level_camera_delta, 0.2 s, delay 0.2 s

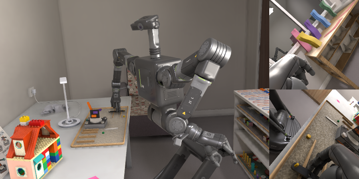R -176 669 2016, 0 100 0, -3 0 -100, 11, tips 15 33 124, 24 58 126, 6 59 125, -10 40 64, -21 39 57. L 305 526 885, 44 89 -9, -76 42 49, 35, tips 15 -12 124, 15 -81 125, 7 -44 74, -10 -41 66, -22 -39 60. Base. Camera 696, -2 24 97, 100 7 0

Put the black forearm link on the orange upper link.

R500489501500500500489t502517494i498491497m500491496r500500495l501500497 L500500500500500500501t500500500i500500500m499500499r500500500l500500500 B500500500
